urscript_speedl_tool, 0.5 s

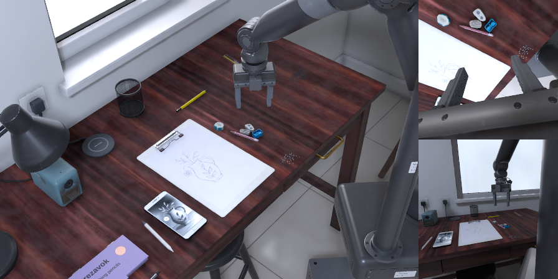R 87 1042 1227, 1 100 -1, 100 -1 4, 74. Camera 1207, -3 69 72, 100 4 0

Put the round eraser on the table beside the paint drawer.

speedl(in_tool([0.128, -0.139, 0.137, 0.01, 0.00, 0.00]), a=5)
rq_move(139)
